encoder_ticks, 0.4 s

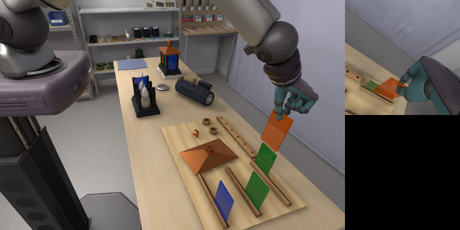R joints 7 54 -9 77 60 25 -73, 707 -78 281, 1 0 -100, 97 23 1, 0, tips 15 40 125, 16 55 126, 6 45 64, -10 42 58, -21 41 52. Torso joints 842. Base. Camera 367 -487 578, 7 82 -56, 100 -8 1
2127,2662,1945,2923,2727,2330,1214,0,15,40,125,16,55,126,6,45,64,-10,42,58,-21,41,52,842,0,0,2048

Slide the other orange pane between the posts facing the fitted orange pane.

2080,2543,2049,3136,2789,2168,1166,0,16,48,122,17,47,124,6,45,64,-10,42,58,-21,41,52,842,0,0,2048
